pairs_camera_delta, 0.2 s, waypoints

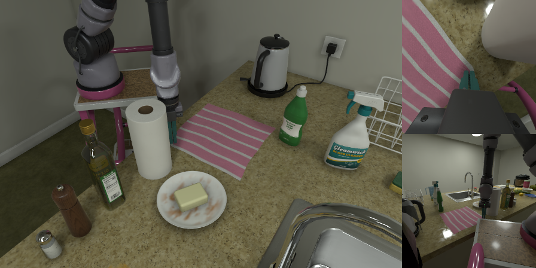R -100 20 996, 4 84 55, -98 15 -16, 2. Camera 683, 0 -76 -66

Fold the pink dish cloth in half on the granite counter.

position x=+0 y=+1 z=+1 rotation rx=+0.0 ry=-0.1 rz=-0.1 grip=-2
